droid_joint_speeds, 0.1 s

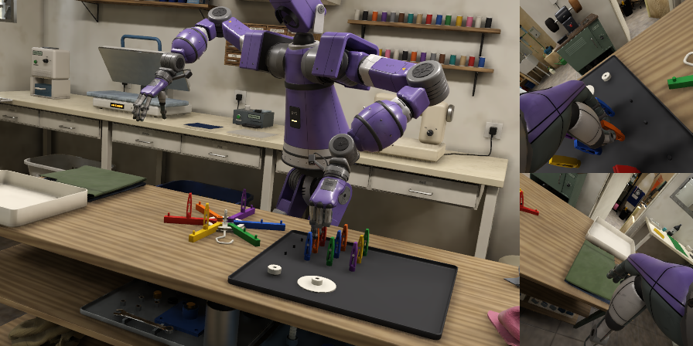R joints 21 116 -35 121 99 -17 3, 371 -389 222, 0 0 -100, 95 30 0, 96, tips 15 -12 123, 21 106 124, 4 106 125, -13 107 122. L joints 27 90 -54 112 21 -40 92, 358 460 61, 0 0 -100, -89 -46 0, 2, tips 15 -35 124, 15 -61 125, 7 -43 74, -10 -40 66. Torso joints 506. Base. Camera 1321 1367 489, -63 -75 -22, -78 62 9

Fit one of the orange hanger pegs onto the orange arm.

[0.00, 0.00, 0.01, 0.00, -0.01, 0.00, 0.01, 0.00, 0.000, 0.000, 0.000, 0.000, 0.000, 0.000, 0.000, 0.000, 0.000, 0.000, 0.000, 0.000, 0.00, 0.00, 0.00, 0.00, 0.00, 0.00, 0.00, 1.00, -0.001, 0.023, 0.001, -0.002, -0.023, 0.002, 0.000, 0.000, 0.000, 0.000, 0.000, 0.000, 0.000, 0.000, 0.000, 0.00]
